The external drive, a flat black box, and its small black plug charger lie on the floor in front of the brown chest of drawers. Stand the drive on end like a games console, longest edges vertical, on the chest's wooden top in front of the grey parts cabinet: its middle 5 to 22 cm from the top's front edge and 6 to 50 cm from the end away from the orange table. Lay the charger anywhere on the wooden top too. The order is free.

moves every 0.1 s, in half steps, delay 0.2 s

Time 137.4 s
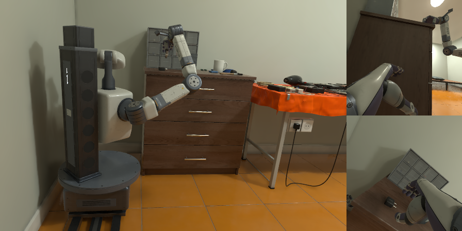C516 R488505645489588546480453586056t515511625i521583626m504582625r487583622l473585609e528544571 L424622681576531443442571460096t515512623i521394624m504394625r487393622l472396602e353659630

done
